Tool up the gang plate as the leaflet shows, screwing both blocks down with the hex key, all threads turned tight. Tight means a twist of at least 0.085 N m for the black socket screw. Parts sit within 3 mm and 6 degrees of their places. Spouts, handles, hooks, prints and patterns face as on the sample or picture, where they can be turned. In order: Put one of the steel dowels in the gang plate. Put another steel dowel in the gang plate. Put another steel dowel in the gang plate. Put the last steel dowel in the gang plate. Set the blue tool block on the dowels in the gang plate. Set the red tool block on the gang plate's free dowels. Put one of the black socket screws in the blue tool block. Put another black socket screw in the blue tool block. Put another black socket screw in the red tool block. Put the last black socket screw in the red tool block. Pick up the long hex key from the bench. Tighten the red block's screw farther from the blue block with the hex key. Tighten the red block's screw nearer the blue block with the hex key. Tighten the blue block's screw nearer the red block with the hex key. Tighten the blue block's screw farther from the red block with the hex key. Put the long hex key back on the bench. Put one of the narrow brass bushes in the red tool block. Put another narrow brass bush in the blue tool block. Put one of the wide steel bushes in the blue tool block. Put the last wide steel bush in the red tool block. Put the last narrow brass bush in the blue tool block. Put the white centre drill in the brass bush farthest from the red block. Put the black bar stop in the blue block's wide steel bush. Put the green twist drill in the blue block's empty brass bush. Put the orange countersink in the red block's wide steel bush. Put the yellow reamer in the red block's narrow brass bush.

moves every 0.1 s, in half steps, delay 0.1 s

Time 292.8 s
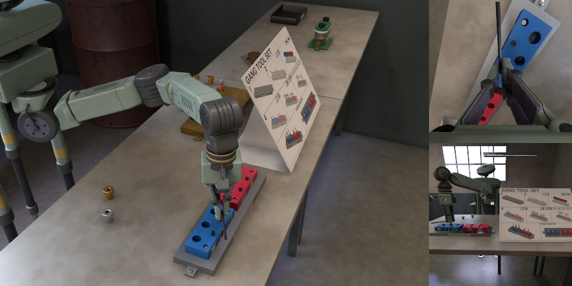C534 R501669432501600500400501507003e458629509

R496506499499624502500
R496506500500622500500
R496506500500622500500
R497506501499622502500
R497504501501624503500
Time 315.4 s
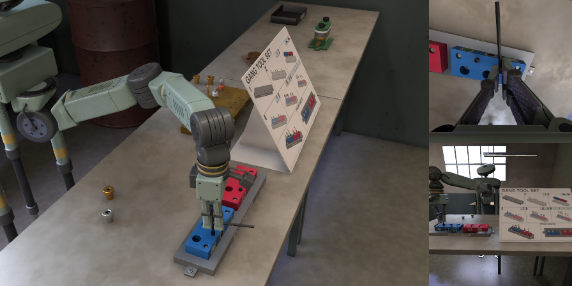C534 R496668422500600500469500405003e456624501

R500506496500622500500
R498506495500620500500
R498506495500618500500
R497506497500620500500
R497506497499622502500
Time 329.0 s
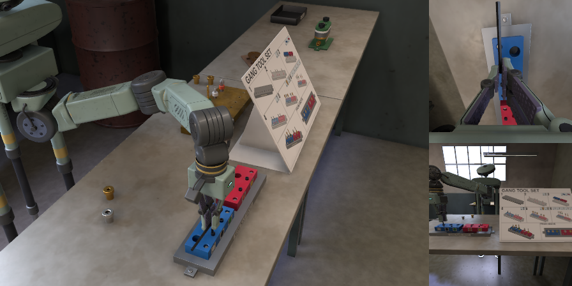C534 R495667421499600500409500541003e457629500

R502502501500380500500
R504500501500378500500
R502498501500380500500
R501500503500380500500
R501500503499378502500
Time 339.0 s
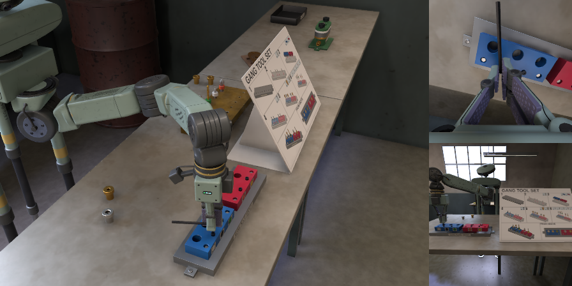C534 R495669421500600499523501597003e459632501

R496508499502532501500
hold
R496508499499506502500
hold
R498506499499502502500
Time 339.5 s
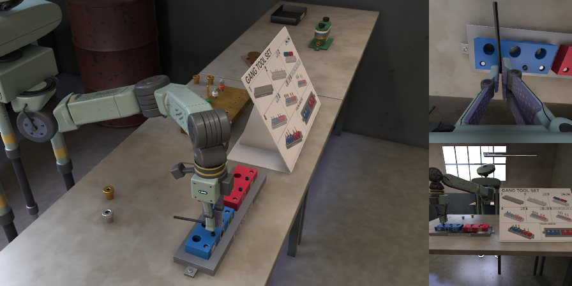C534 R495669422501600499535501594003e459633501

R498504499501488503500
R498498499502478501500
R497482507500482500500
R496464522499490502500
R493460559502492501500
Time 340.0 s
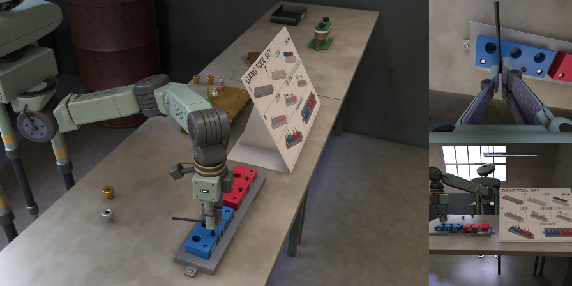C534 R494666423500600499523501597003e458631502

R491470588504490500500
R489484605504486501500
R487488610506484502500e492482602
R485494614506482500500e481470604
R486496612506482500500
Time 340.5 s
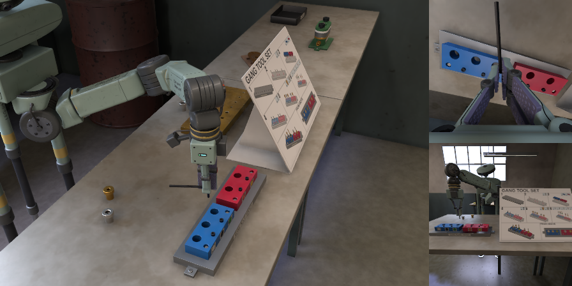C534 R492661447501600503512497599003e458627522

R487498610506482500500
R487498610506482502500
R487498615506480500500
R487496610506478500500
R487496610509478499500
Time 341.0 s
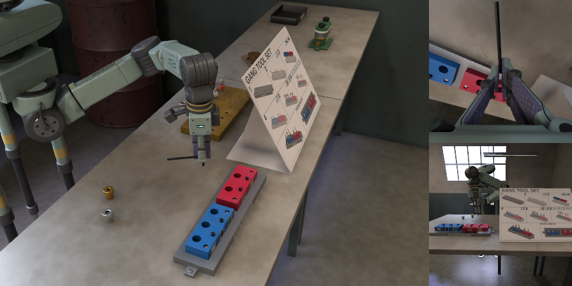C534 R488661476501600507494493600003e451624548

R487498610509478499500
R486498612507476498500
R486498612507476498500
R487496610508478496500
R487496610508478496500
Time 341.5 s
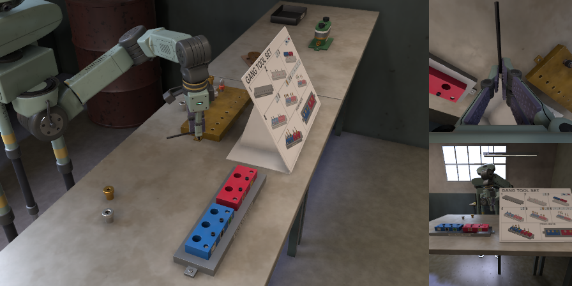C534 R485660508501599514471487595003e435623572

R488498613508476496500
R489498611508476496500e438494552
R489498609508476496500e430482544
R489500609508476496500e429482542
R489502609508476495500
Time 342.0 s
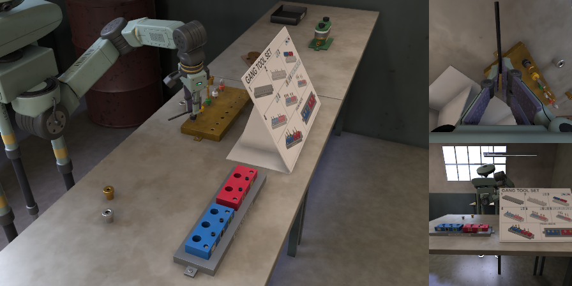C534 R482659538501598520450483585003e418621586

R491504610508478495500
R492506608506478496500
R494506609506478496500e440494523
R497510612508478495500e442492519
R499514606509480493500
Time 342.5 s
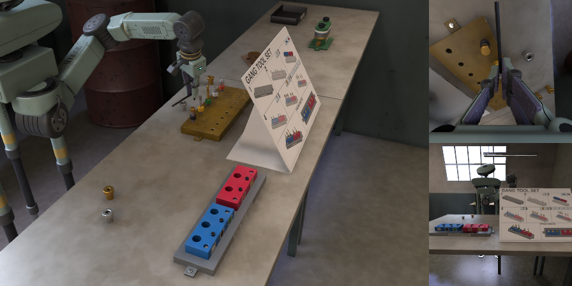C534 R480661565500597526435481573003e405621593

R503520608507482494500
R506526609507482494500
R509528608507482494500
R510530604507482494500
R513536603505484493500
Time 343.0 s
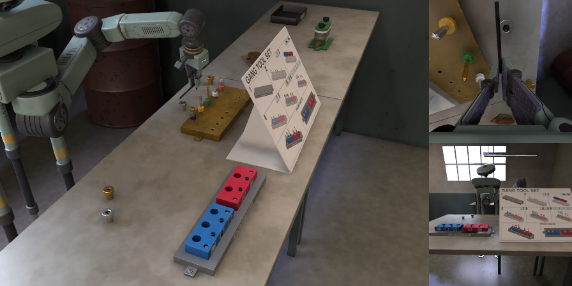C534 R481667593501595531422481560003e396625598

R514542601505486493500
R514548595507486494500
R512554583507488494500
R509552550504494495500
R505546521
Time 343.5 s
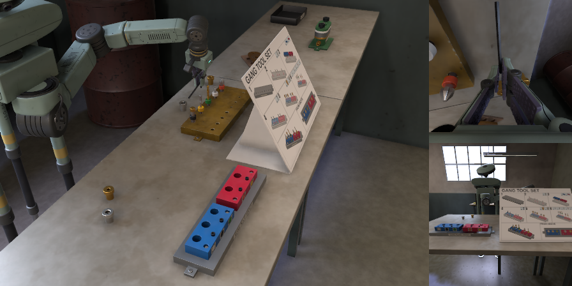C534 R484679618501594535414483549003e394632601

R503526503
R500512500
hold
hold
R502502501
hold
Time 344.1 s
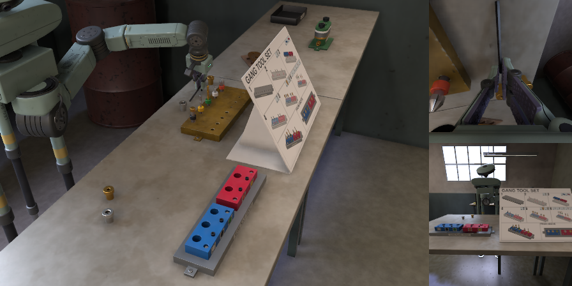C534 R485683619502593535414483548003e394634601

R502502501500500500500
R501502498
R500500500
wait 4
R500500500500500500510
R500500500500500500507
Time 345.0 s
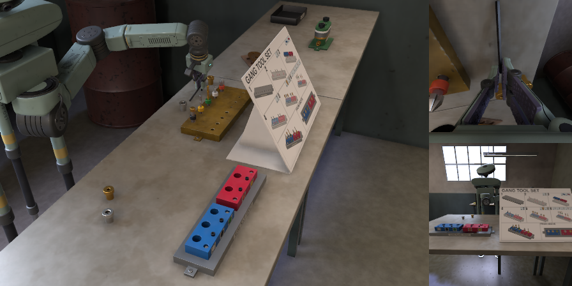C534 R485683620502593535414483548003e394634601

hold
hold
hold
hold
R499500497491500501507
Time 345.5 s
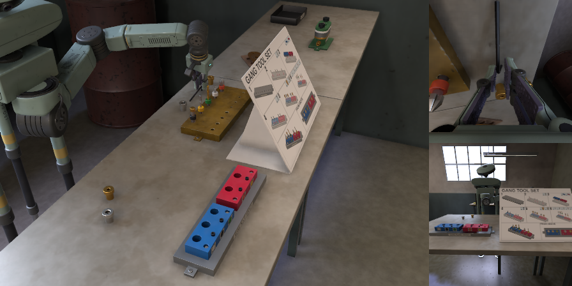C534 R485683619502593535414483548013e394634601

R494500493478498501500
R494504493470498500515
R496508499468498501500
R500508500467498503505
R502506501467496503500
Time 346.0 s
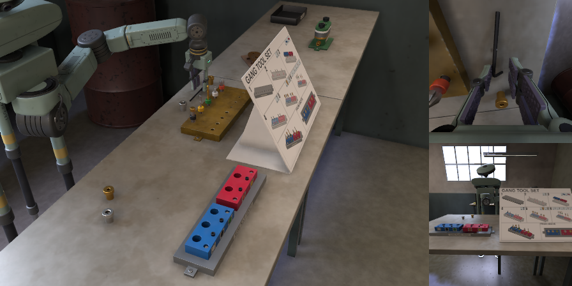C534 R484684619500599511413495550029e395638602

R500504500474498501500
R500502500
R500500500498500499500
hold
hold
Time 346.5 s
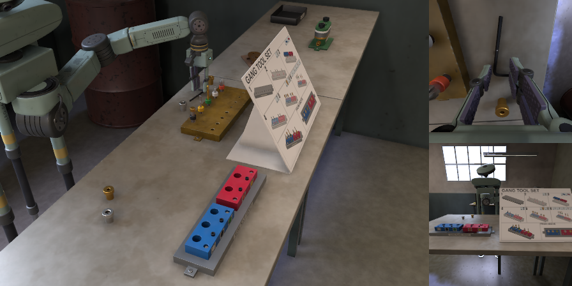C534 R484684618500600499413500549029e397641602

hold
R501482503500490500500
R502466507500478500516
R506464513500454500500
R509474516500430500500
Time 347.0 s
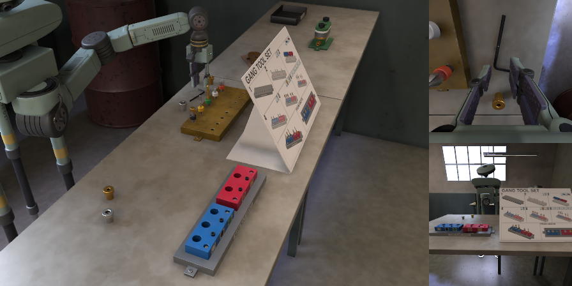C534 R484680620500600499408500539033e398639601

R511482517501416503500
R510486519501412503500
R510490519500416500500
R509490521501414498500
R508490518502414501500
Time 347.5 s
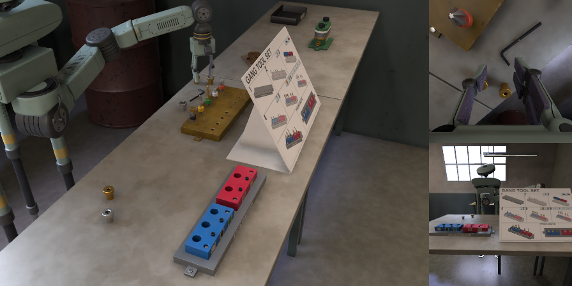C534 R487675625500600499410500457045e403634599

R511492517502414501500
R510492519500414500500
R509494521500414500500
R509494521500414500500
R511494521502414501500
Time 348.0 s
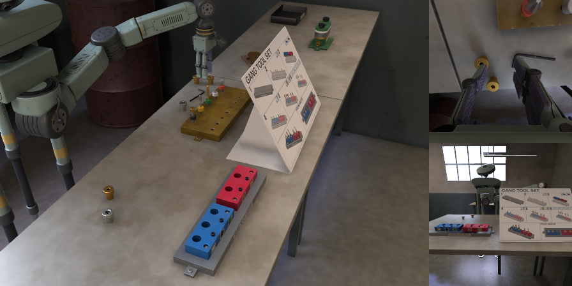C534 R490673630500600499467499406045e409633596

R512496524502414501500
R514502526502416501500
R512514524500432500500
R510524519500454500500
R507518511502476501500
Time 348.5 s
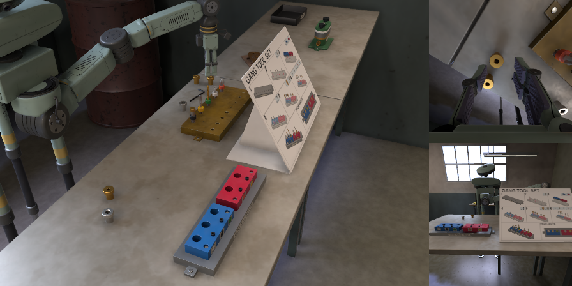C534 R493675636500600499531499405045e417634592

R502506505
hold
hold
R501512503
R502522505
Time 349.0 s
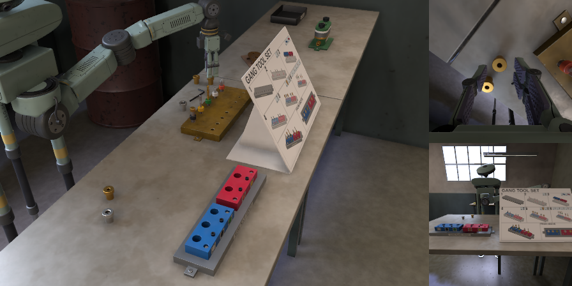C534 R493676637499600500534500406045e418634591

R500528504
R502522501
R500512500
hold
hold
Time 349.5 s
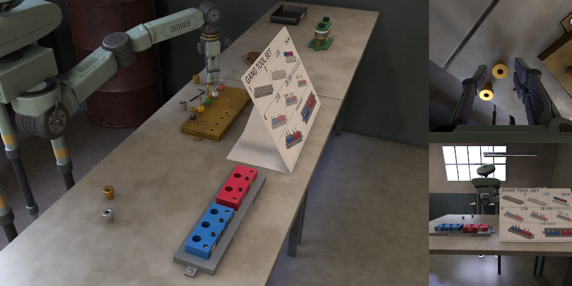C534 R494681637499600500534500406045e417636593

R500500500501500498460
R500500500501500498460
R500500500500500500460
R500500500498500499460
R500500500500500500464
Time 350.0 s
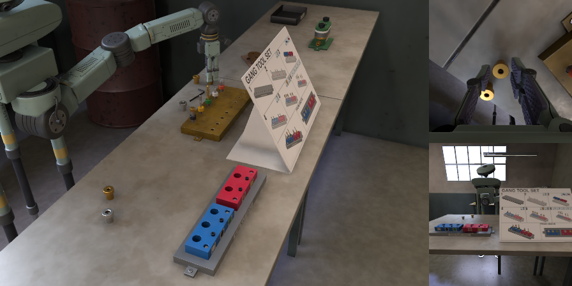C534 R494681637500600500534500406031e416636593

hold
hold
hold
hold
hold
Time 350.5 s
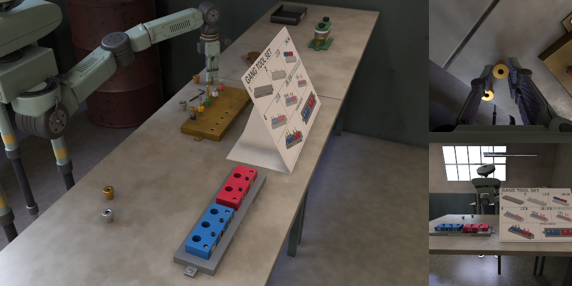C534 R493681637500600500534500406026e416636593

R497476490
R493452474500502500500
R483444442500506500500
R474456414498508499500
R467468398497510501500
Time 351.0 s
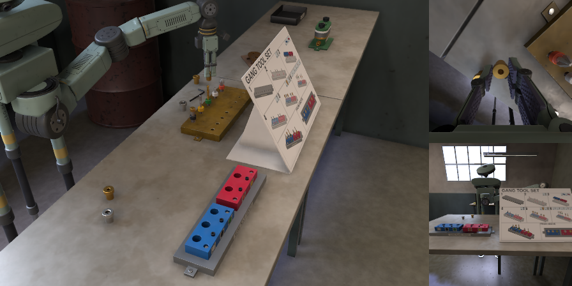C534 R491673629500600501532501405026e411632594

R466478391497512501500
R465484387497512501500
R465486387497512501500
R466488389497514501500
R467488388497514501500
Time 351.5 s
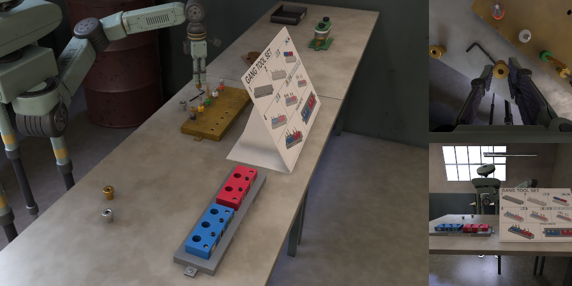C534 R482667601500600501521501402026e394626599

R467488388497514501500e480494501
R468488390497516501500
R468490392497516501500
R466488389497516501500
R465488387497516501500
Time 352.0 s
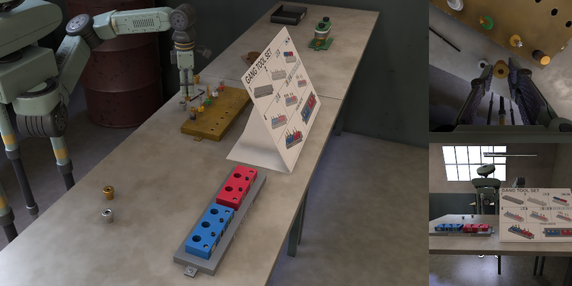C534 R473665571500600500508500400025e389623599

R468488390497516501500e518500496
R469488388497516501500e531506497
R471488389497516501500e539504493
R474488386497518501500e546492485
R481488384500518500500e561494478
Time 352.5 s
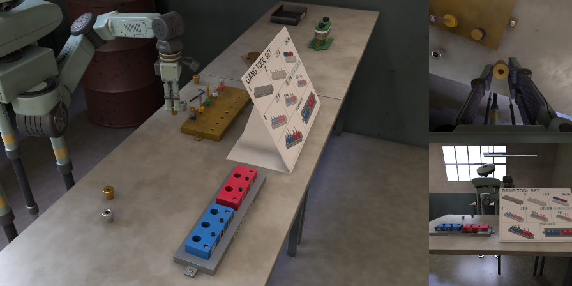C534 R464662543500600500493500400025e394622597

R496490383500516500500e583502471
R514494388497516501500e594500460
R534494391497516501500e595488446
R551496397498516499500
R568498408498514499500
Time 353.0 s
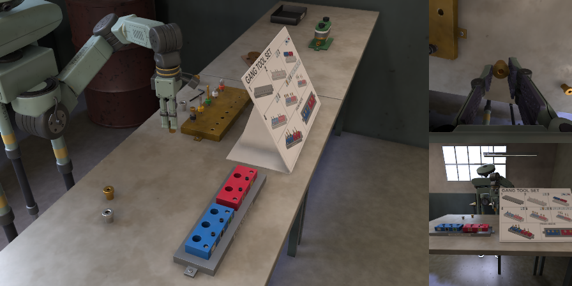C534 R467659513499600500478500402025e415619587

R580500417498514499500
R587502426499514497500
R592504430499514497500
R596504431499512497500
R595506433499512497500
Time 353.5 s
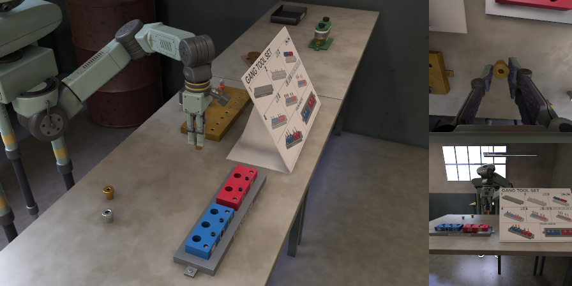C534 R491660490498600499465499406025e441618562

R593512434500510496500
R589518437501510496500
R569530451
R545536470499504497500
R523526489
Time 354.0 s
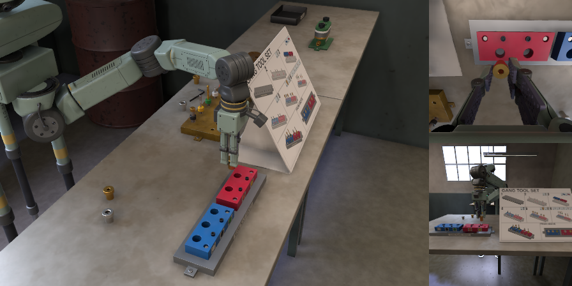C534 R509665476499600500459500409025e451622544

hold
hold
hold
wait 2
R504504500
R508510501
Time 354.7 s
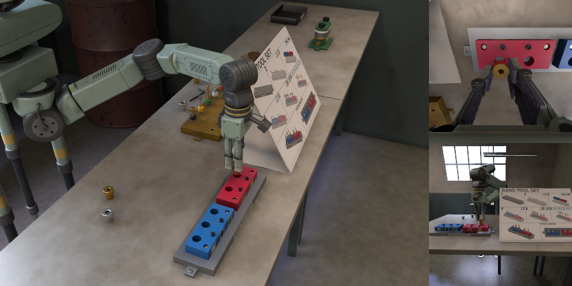C534 R511667475500600499458500409025e453624542

R506512500
R502510501
R500508500
R500508500
hold
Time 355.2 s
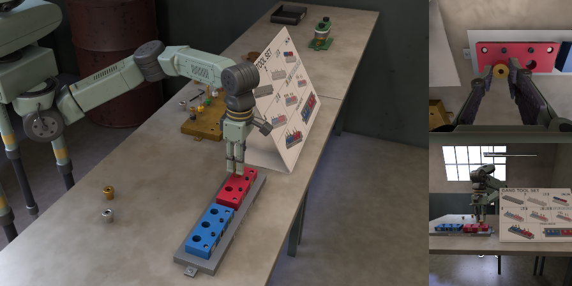C534 R512670476500600499458500409025e453625542

hold
R500514500
R500522500
R500526500
R502530501
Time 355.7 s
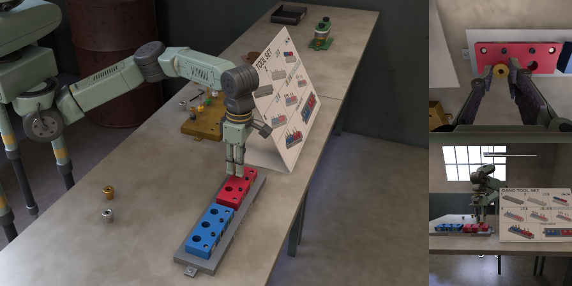C534 R512672476500600499458500409025e454626543

R502528501
R502524501
hold
R500514500
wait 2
R502508501
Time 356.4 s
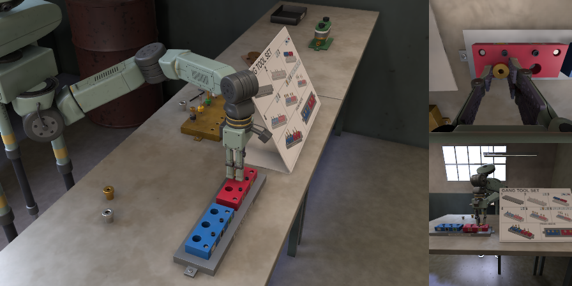C534 R512675476500600499458500409025e454628543

R502502501500500500510
R502500501500500500509
hold
hold
hold
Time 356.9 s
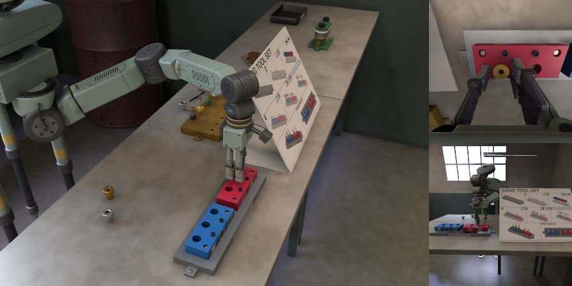C534 R512675476500600499458500409035e454627543

hold
R496482499
R488466498500502500511
R456462497500510500500
R424474493500520500500
R401486491500530500500
